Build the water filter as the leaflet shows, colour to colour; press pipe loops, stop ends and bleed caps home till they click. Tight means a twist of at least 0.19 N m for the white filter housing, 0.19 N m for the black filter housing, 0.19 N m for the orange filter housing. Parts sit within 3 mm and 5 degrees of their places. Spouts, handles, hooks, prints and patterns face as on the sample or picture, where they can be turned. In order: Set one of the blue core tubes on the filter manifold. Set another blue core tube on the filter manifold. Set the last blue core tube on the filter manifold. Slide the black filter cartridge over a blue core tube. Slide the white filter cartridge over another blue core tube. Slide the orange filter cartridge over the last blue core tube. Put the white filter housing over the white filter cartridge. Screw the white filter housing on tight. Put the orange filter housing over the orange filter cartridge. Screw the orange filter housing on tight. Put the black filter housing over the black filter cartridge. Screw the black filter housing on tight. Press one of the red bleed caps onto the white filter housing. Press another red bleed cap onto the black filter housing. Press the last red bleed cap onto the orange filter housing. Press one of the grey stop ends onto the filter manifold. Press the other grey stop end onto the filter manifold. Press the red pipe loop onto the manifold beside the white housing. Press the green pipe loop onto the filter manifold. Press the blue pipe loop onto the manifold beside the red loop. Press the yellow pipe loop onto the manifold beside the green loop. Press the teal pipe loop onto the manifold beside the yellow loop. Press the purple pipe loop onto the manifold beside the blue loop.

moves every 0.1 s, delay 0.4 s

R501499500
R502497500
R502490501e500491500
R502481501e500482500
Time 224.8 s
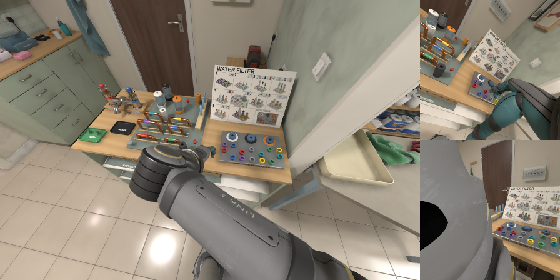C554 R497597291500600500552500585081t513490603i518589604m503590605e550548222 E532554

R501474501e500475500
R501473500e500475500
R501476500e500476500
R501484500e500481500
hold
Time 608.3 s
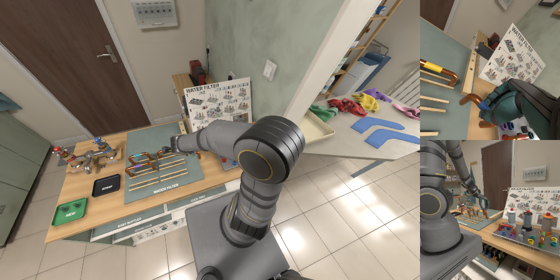C551 R484643345500600500527500596010t513527605i517550605m503550605e525549276 E481551

R542496506500521499500
R542497506500521500500
R543499506500521500500
R542501505500521500500
R542503505500521499500
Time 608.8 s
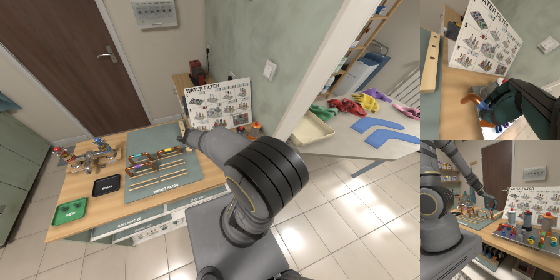C551 R503640348500600500557500582010t513528605i517550605m503550605e522549268 E481551

R541506505500521500500
R537510505500519500500t500513496m501495499
R530514505500517500500
R520515503500514499500
R512515502500510499500
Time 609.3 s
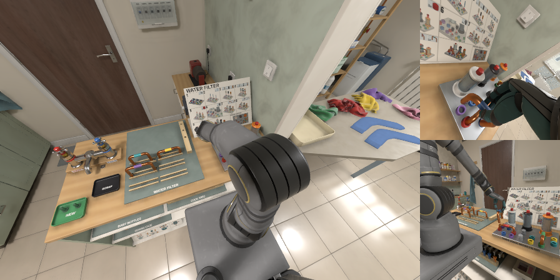C551 R522641350500600500581500558010t513528605i517550605m503550605e525548273 E481551

R505510501500506499500
hold
hold
hold
hold
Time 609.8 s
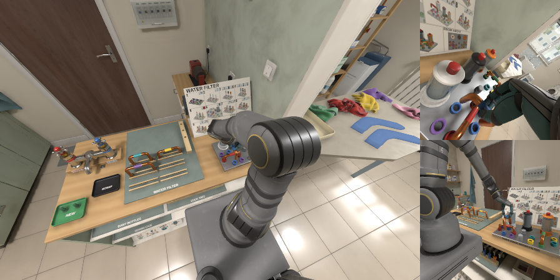C551 R533646351500600500592500539010t513528605i517550605m504550606e533549283 E481551

hold
hold
R499500500
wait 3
R501501501498499503500
R501501501497498506500
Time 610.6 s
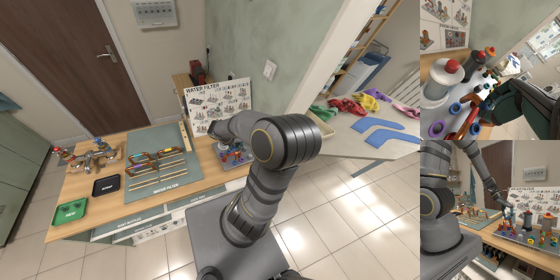C551 R533648352500600500593499537010t513528605i517550605m504550606e535550285 E481551

R501501501496497507500
R501501500496497507500
R501502500495497507500
R502502501496498507500
R501504501
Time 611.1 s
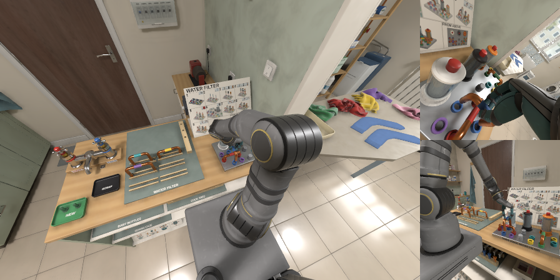C551 R533648351495600497592506539010t513528605i517550605m504550606e534550284 E481551

R501505501499499502500e508501505
R500506500
R500506500
R500507500
R500507501
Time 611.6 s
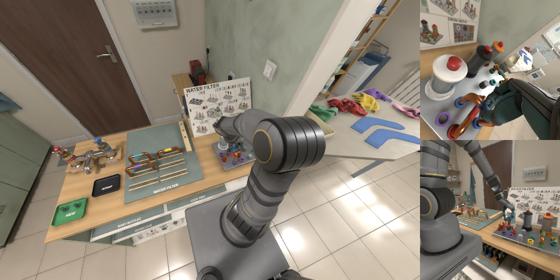C551 R533649351487599492590515541010t513528605i517550605m504550606e535550284 E481551

R500507501
R500506501
hold
hold
Rm500494497
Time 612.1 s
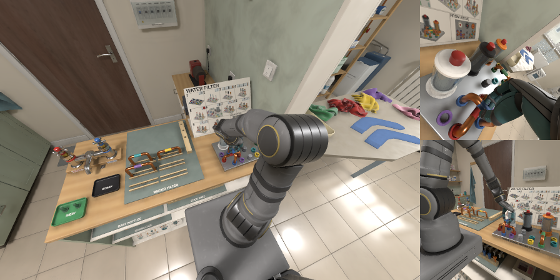C551 R533653351487599492590515541010t513528605i517550605m504550606e539551287 E481551

hold
hold
Rt501522491i500487495m500492496
R501500500t503534482i499479490m500487493
R501501500t504537479i499477488m501486492
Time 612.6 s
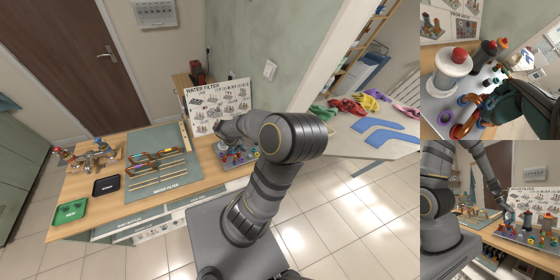C551 R533654351487599492590515541010t513528605i517550605m504550606e539551288 E481551

R501502500t504537479
R500504500
R500506500m498485492
R500507500
R500509500
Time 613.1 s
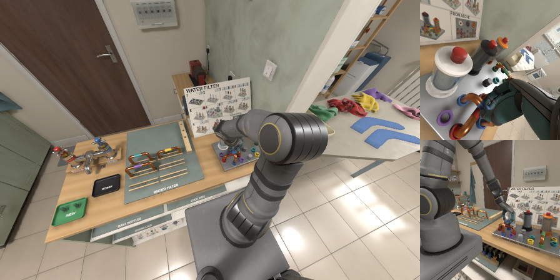C551 R533654351487599492590516541008t513529604i518549605m507549605e539551288 E481551

R500511500
R500511500t505537478m496487494
R500509501
hold
hold
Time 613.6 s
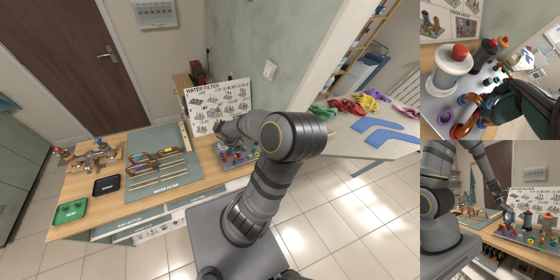C551 R533656352487599492590515541007t513528604i518548604m508548604e540552290 E481551

R500504500t503529486i499485494m499492496
R500502500t501511497i500495498m500497499
R500500500t500499500i500501500m501501500
R500498500t501499500i501501500m501501500
R498488500500499501500t500499499i500502500m501502499
R493478501500496500500t500498499i500502500m500502499
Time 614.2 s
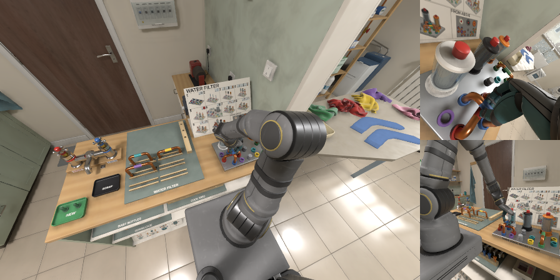C551 R533657352488599492590515541005t512529604i517547603m504546605e540552291 E481551

R479476502501489499500t500495500i500505500m500506499
R465482502501483499500t500493500i500510501m499509499
R456489503501479498500i500509501
R455493504501478498500t500497500i500505501m499505500
R454495504501477499500i500500501m499501501
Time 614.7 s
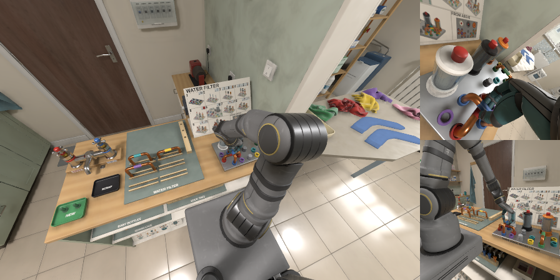C551 R532653351487599492589515542013t513526604i518551604m505551605e538551286 E481551

R454496504502477499500e503503510
R453497504502478499500e505504514
R453498504502478499500e506506518
R453499504502478500500e503506520
R454499504502478500500
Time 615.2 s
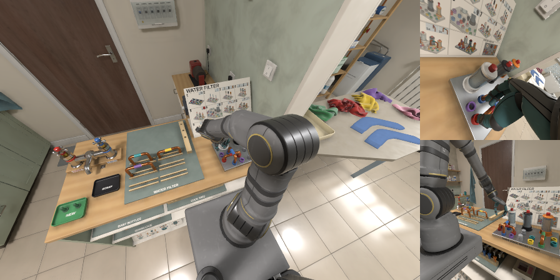C551 R514647352493599490572512568027t513519604i518560605m504560605e533550284 E481551

R454500504502478500500
R454500504502478500500
R454501504502478500500
R454501503503478500500
R454502504503478501500e493513524
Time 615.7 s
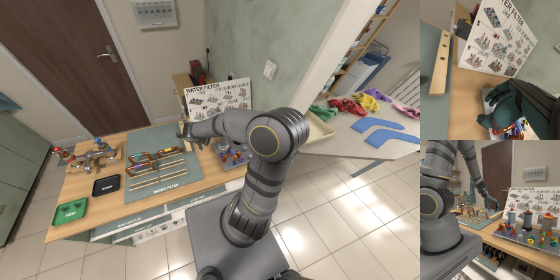C551 R490646354498600492541508591027t513519604i518559606m504559605e534553294 E481551

R454503503503477501500e492515524
R455504504502478501500
R455505503502478501500
R458506503502479501500
R462507503502481501500
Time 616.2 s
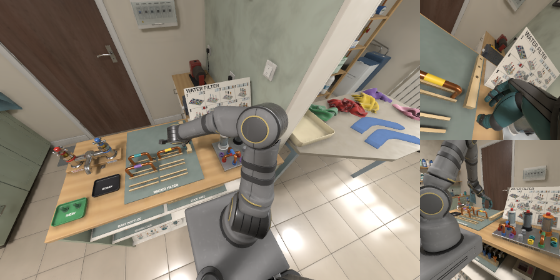C551 R469647355501600496506504600027t513519604i518559606m504559605e531558305 E481551

R472509503502485501500
R480509502501489502500
R491507501501493501500
hold
R500500500
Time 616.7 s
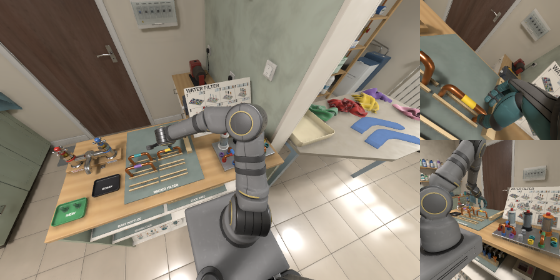C551 R449650356501600499473501596027t513519604i518559606m504559605e524565313 E481551

hold
hold
R501504500499501501500
R501508500
R501511500
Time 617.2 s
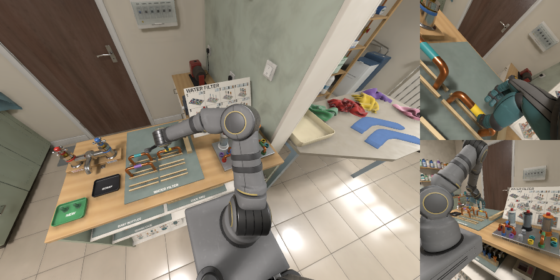C551 R445652356500600500465500594027t513519604i518559606m504559605e524567315 E481551

R500511500500501500500e498506506
R500510500
R500509500
hold
R501502500
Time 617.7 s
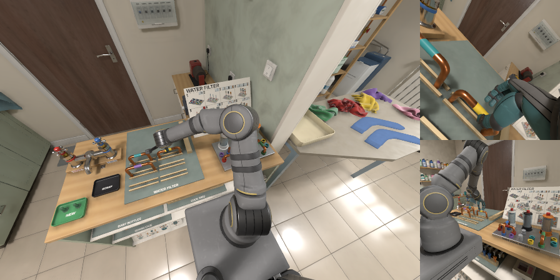C551 R445655356500600499466500594027t513519604i518559606m504559605e523568315 E481551

hold
R501500501
hold
Rt500502501i500496500m500497500
Rt500505501i500494500m500495500
Rt500505500i500494500m500495500
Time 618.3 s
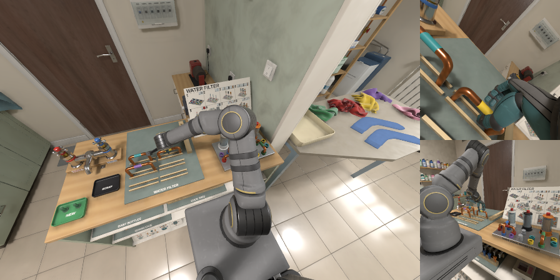C551 R445658356500600500467500594027t513519604i518559606m504559605e522570317 E481551

Rt500506500i500493500m500494500
Rt500506500i500493500m500494500
Rt500505500i500493500m500494500
Rt500500499i500498499m500494499
Rt500505498i499495498m500499499
Rt501511497i499494498m500499499
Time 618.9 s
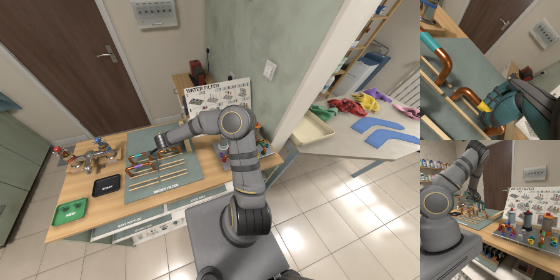C551 R445658356500600500467500594014t513525605i518551606m504553606e522570317 E481551

Rt501516495i499492497m500498498
Rt501516496i500490497
Rt501514496m500496498
hold
Ri499489496
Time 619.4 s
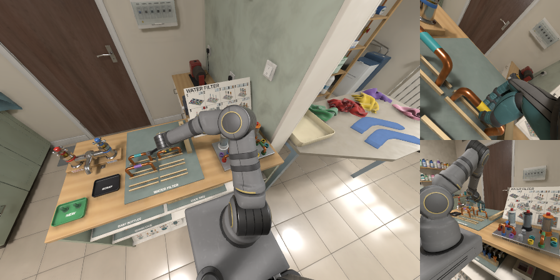C551 R445658356500600500467500594010t513526605i518549606m503550605e522570317 E481551

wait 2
R501499500
R501498500
R501495500
R501487500500502500500
R503478500500505500500
R510469498500511500500
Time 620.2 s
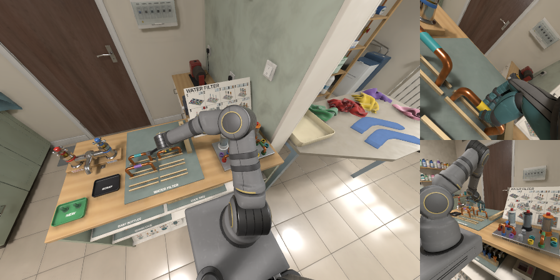C551 R445658356500600499467500594010t513527605i519549606m503550605e522570317 E481551

R519463496500516500500
R528463494500520500500e513478474
R535467493500521500500
R540472492500522500500
R542475492500522499500
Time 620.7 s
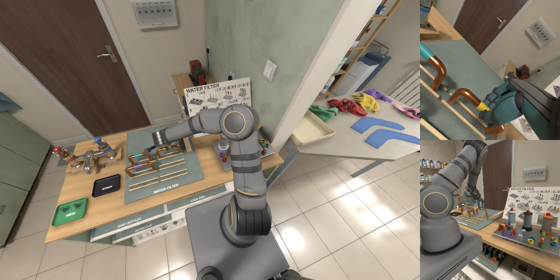C551 R448649355499600500476500597010t512527605i519548606m503550605e524564311 E481551

R544478492500522499500
R545481493499522499500e505482458
R542484494499520500500e500485457
R538487495499518500500e488488450
R537490495499517499500e466493436
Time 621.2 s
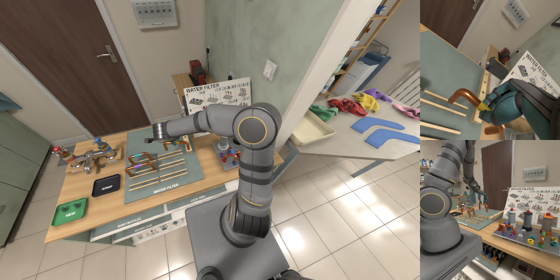C551 R464635352499600500509500600010t512527605i519548606m503550605e530553295 E481551

R540490496500518499500
R543488497501520499500t503514496
R546487498500521500500
R548488500500522500500
R549490501500522500500
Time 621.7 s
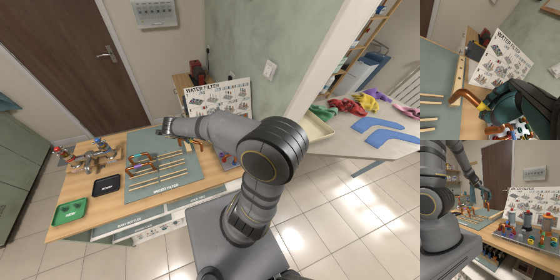C551 R482629350500600499538501592010t512527605i519548606m503550605e521549270 E481551

R549492502500522500500
R549494503499522499500
R549495505499522499500
R549496506500521499500
R549497507500521500500
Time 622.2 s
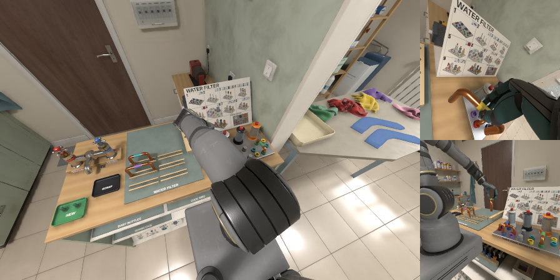C551 R501624349499600501564500577010t513527605i519548606m503550605e517550260 E481551

R549498508500522500500
R548500510500522500500
R548502512500522499500
R547504513500521499500
R547506514500521499500
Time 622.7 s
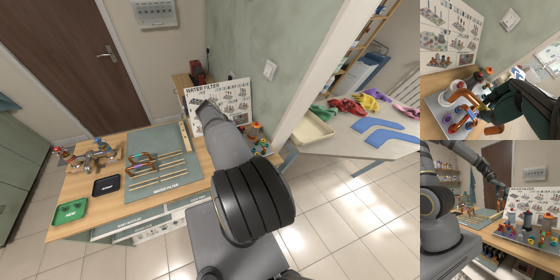C551 R526622352499600500588501547010t513527605i519548606m503550605e518550265 E481551

R546508514500521500500
R545510515500522500500
R544513516500522500500e546514535
R542517517500521499500e543518536
R541522516501521499500e538522535
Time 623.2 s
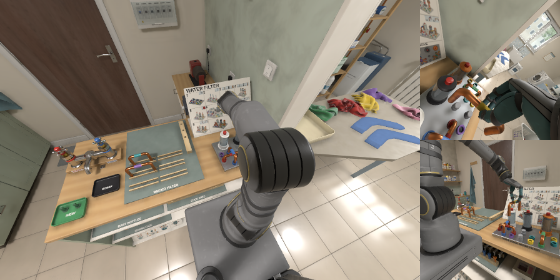C551 R546623357500600500598500518010t513527605i519548606m503550605e529548277 E481551

R536527515500521499500
R531532513500521500500
R523534510500520500500
R517534507500517499500
R509528504500514499500
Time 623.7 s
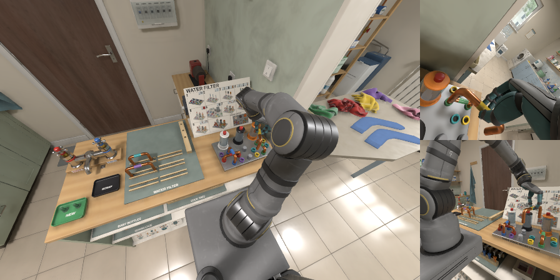C551 R566630364500600500599500483010t513527605i519548606m503550605e549555293 E481551

R504521502500509500500
R501511501501505500500
hold
hold
hold
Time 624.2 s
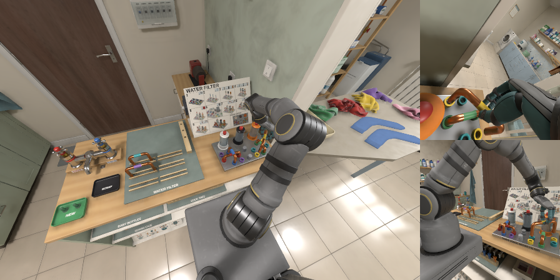C551 R576645368500600499589500455010t513527605i519548606m503550605e557566307 E481551

R499500499500503499500
R499502498500505499500i498489495m500497499
R499504498
R499505499
R499506499
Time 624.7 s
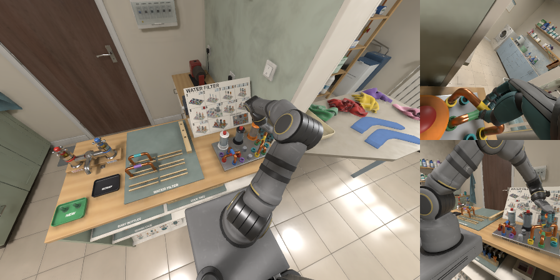C551 R576648368500600500587500450010t513527605i519548606m503550605e558568308 E481551

R499506500
R500506500
R500506501e504505503
R500507500
R500506500
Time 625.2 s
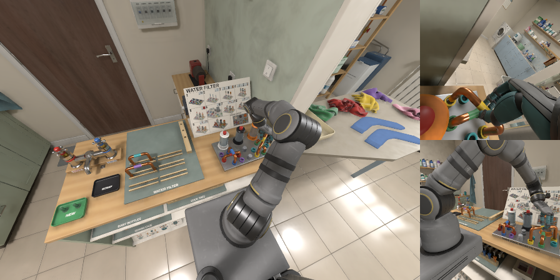C551 R576650368501600500585499447010t513527605i517548606m503549605e558569309 E481551

R500504500
hold
hold
hold
Rt503524490i499484493m501494497
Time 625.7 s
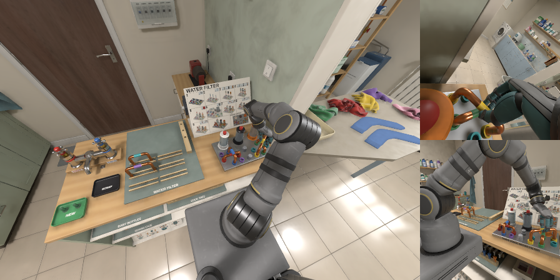C551 R576653368501600500585499447010t513527605i517548605m503550605e559570310 E481551

Rt505535482i499476488m501489495
R500501500t506538478i499473485m501488494
R500502500
R500504500
R499506500
R499508500
R499510500
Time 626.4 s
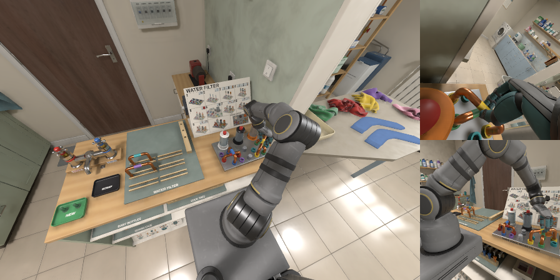C551 R576654368501600500585499447007t513528604i517548605m504549605e559571310 E481551

R499512500
R499514500
hold
hold
hold
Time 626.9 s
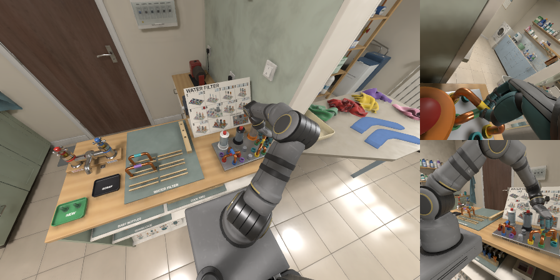C551 R576654368502600501585499447008t513528604i518548605m505549605e559571311 E481551

hold
Rt505535480i498476487m499489495
Rt503528487i499482491m500492497
R499503499t501510497i500494498m500497499
R499501499t501499500i500501500m501501500
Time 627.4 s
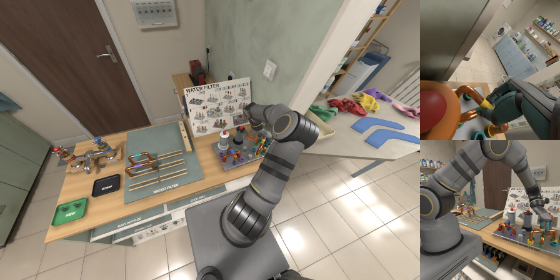C551 R576657368501600500585499447004t513530604i517546605m505548604e559572311 E481551

R500500500t500499500i500501500m501502500
R500499500t500498500i499502500m500503501
Rt500498500i500502500
R499496500t500495500i500507500m500507501
R499486500t500491500i500511500m500512501
R497474500500499500500t500493500i500509500m499510501
R485468498500492500500t500496500m499504501e492482486
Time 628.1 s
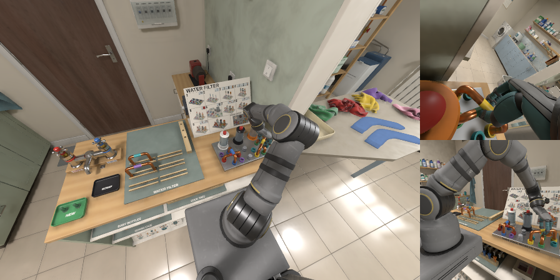C551 R576656368501600500585499447010t513527604i517549605m505550604e559572311 E481551

R470470496500485500500
R457477494500479500500
R451484494499478500500
R448489493499478500500
R448492493499478500500e482487487
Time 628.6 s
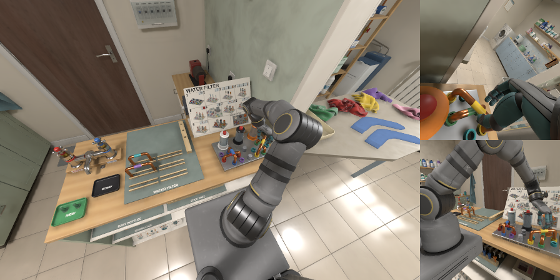C551 R573648367501600500588499452027t513519604i518559605m504560605e557568308 E481551

R447493493500478500500e484489488
R447495493500478501500e485491490
R447495494500478501500e484491492
R447497494500478501500e485493494
R447497494500478500500e486495496
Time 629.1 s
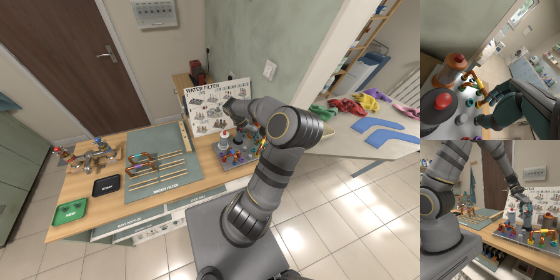C551 R550641364501600500599499485027t513519604i518559605m504559605e548558301 E481551

R447498493500478500500e488497498
R447498493499478500500
R448499493499478501500
R447500494499477501500
R447500494500477501500e491503508
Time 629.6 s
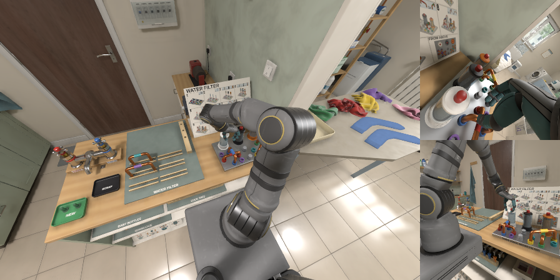C551 R525639360501600501598499520027t513519604i518559605m504559605e541555297 E481551

R447500494500478500500e491505512
R448500494500478500500e490507513
R447500493500478501500e488508514
R447501493500478501500
R448501493500478501500
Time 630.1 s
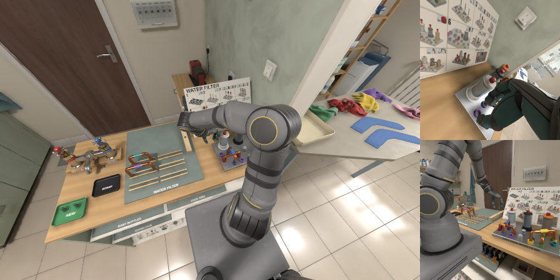C551 R501639357501600500584499554027t513519604i518559605m504559605e536555299 E481551

R448502494500478500500
R447502494500478500500e482512516
R447502494500478501500e481514516
R447502494500477501500e480514515
R448502493500477501500e479514512
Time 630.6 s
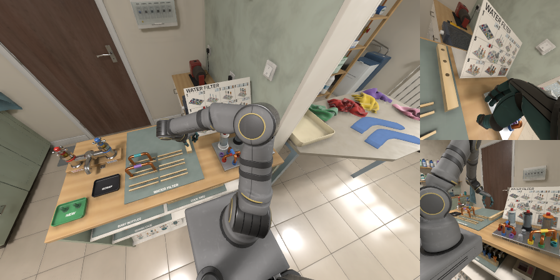C551 R474639353500600501558499582027t513519604i518559605m504559605e528560306 E481551

R448503493500477500500e477515511
R448504493500478501500e476517510
R448504494500478501500
R448504494500478501500
R448504494500478500500
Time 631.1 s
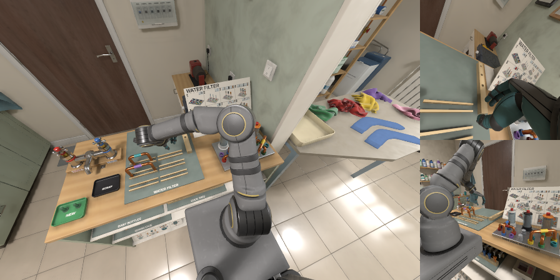C551 R452640350500600500528499596027t513519604i518559605m504559605e521565312 E481551

R448506493500478501500
R451507494500479501500e475522504
R457508495500481501500e478522504
R467508496500484501500
R477508497500488501500
